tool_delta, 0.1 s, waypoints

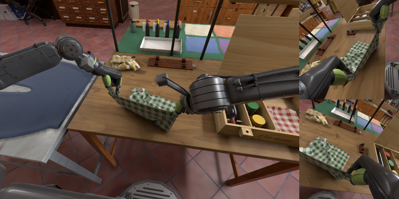R 97 399 258, -25 96 -8, 40 18 90, 0, tips 21 42 125, 18 51 126, 7 45 63, -10 43 56, -22 42 51. L -142 397 363, 1 96 -26, -81 -14 -57, 0, tips 19 -42 125, 18 -53 126, 6 -45 63, -10 -43 56, -22 -42 51. Base. Head 8 50. Camera 529, 0 77 64, 100 0 0

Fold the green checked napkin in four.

R501501498499500500500t496518493i502480491m500500501r500500500l501499501 L502499498501499500501t497481493i501520492m500500501r500500500l501501501 B500500500 E500500
